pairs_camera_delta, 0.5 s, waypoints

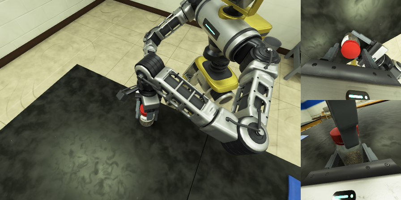R -15 68 606, -8 93 -36, -100 -9 0, 66. L -12 31 556, -5 54 84, -22 -83 52, 70. Camera 593, 5 -54 -84

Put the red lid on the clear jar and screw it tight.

R: position x=+2 y=-15 z=+5 rotation rx=+0.2 ry=-0.7 rz=-1.1 grip=+34 | L: position x=+1 y=-9 z=-14 rotation rx=-0.1 ry=-0.3 rz=+0.2 grip=+15
